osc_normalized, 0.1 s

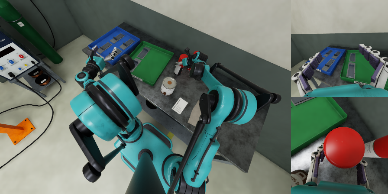R 687 206 119, 39 46 -80, 77 -64 0, 64. L 285 567 340, 90 43 -7, 44 -89 11, 116. Camera 21 41 786, 33 27 -91, 63 -77 0

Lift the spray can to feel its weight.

[0.001, 0.002, -0.009, 0.000, 0.000, 0.000, -0.80, 0.000, 0.000, 0.000, 0.000, 0.000, 0.000, -1.00]
